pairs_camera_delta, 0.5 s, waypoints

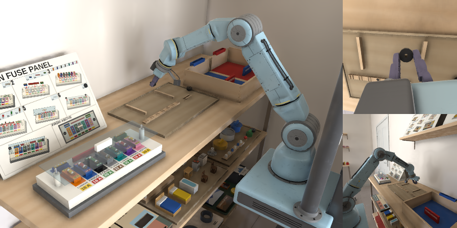R -81 -135 1517, -48 68 55, 35 -43 84, 26. Base. Camera 677, 5 -88 -47

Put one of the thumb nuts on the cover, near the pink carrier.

position x=-3 y=+61 z=-189 rotation rx=+0.8 ry=-14.5 rz=-7.5 grip=-25 | base forward=+0 left=+0 turn_left=+0.0
